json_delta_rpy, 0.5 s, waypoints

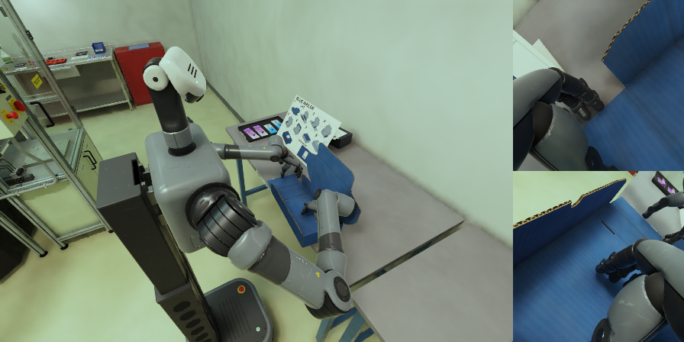R 485 -39 906, -1 0 -100, -4 100 0, 96, tips 17 -13 121, 29 104 124, 6 107 125, -18 107 121. L 560 266 902, -13 3 -99, -97 22 13, 71, tips 17 -4 124, 28 -91 125, 6 -91 124, -16 -90 121. Base. Camera 22 -527 1737, 30 70 -64, 90 -43 -5

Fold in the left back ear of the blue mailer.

{"right": {"position": {"x": -0.1, "y": 0.3, "z": -0.3}, "thumb": {"thumb_x": -0.2, "thumb_y": -0.1, "thumb_z": 0.0}, "index": {"index_x": -0.3, "index_y": 1.3, "index_z": -0.1}, "middle": {"middle_x": 0.0, "middle_y": -0.6, "middle_z": 0.6}, "ring": {"ring_x": 0.1, "ring_y": 0.0, "ring_z": 0.0}}, "left": {"position": {"x": -17.6, "y": 0.1, "z": 11.9}, "rotation": {"roll": 0.0, "pitch": 0.6, "yaw": 4.9}, "grip": 0.72, "thumb": {"thumb_x": 0.1, "thumb_y": 0.0, "thumb_z": 0.2}, "index": {"index_x": 0.0, "index_y": 1.9, "index_z": 0.0}, "middle": {"middle_x": 0.0, "middle_y": 1.2, "middle_z": 0.3}, "ring": {"ring_x": -0.2, "ring_y": 0.2, "ring_z": 0.0}}, "base": {"forward": 0.1, "left": 0.0, "turn_left": 0.0}}
